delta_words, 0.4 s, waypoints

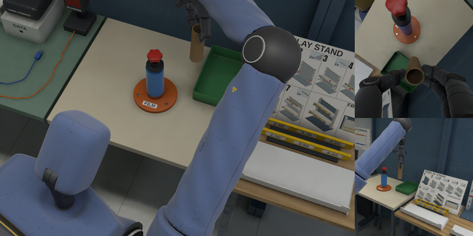R 98 1211 1100, 0 100 0, -26 0 97, 34, tips 0 -29 176, 15 28 177, -15 28 178. Camera 1445, 2 84 54, 100 -2 0

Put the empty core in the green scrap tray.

R right 87 down 21 near 17 tipaway 0 close 14t500510497i500493498m500491497
